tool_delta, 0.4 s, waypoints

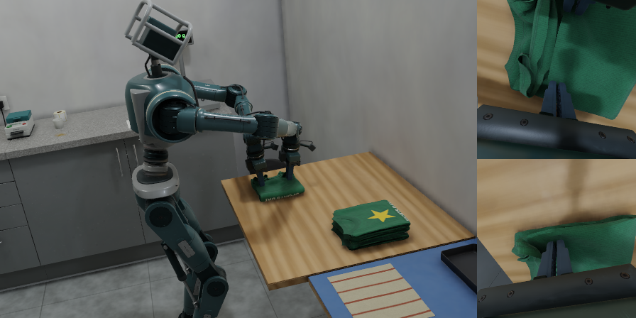R 103 937 1950, -12 99 6, 21 9 -97, 4. L -11 937 1920, 8 99 11, 22 9 -97, 4. Base. Camera 970, -4 39 92, 99 11 0

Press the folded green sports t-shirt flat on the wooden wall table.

R501500506500500500503 L500501507500500500503 B500500500
